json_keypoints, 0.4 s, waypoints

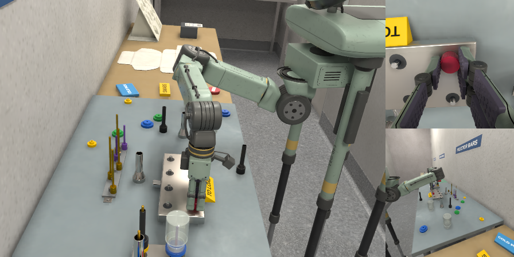R 619 291 50, 1 0 -100, 30 95 0, 22. Base. Camera 882 1099 715, -25 -85 -47, -97 24 7
{"arm": {"points": [618.2, 290.7, 169.7, 612.6, 270.6, 49.7, 625.2, 310.9, 49.8]}, "base": [0.0, 0.0, 0.000]}

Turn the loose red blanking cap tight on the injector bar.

{"arm": {"points": [616.9, 289.2, 169.7, 608.0, 285.3, 49.6, 626.4, 293.0, 49.7]}, "base": [-0.8, 0.0, 0.000]}
